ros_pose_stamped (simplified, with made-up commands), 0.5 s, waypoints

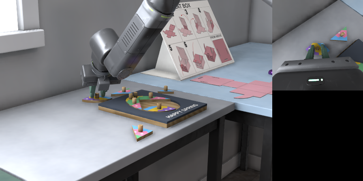R 806 -171 806, 50 -42 -75, -64 -77 0, 22. Camera 24 795 1158, 53 -80 -27, -83 -55 0
pose: {position: {x: 0.8063, y: -0.1706, z: 0.8059}, orientation: {x: 0.881, y: -0.318, z: 0.330, w: 0.121}}
gripper: {position: 0.0224}

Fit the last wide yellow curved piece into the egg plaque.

pose: {position: {x: 0.8063, y: -0.1705, z: 0.8060}, orientation: {x: 0.881, y: -0.318, z: 0.330, w: 0.121}}
gripper: {position: 0.0004}
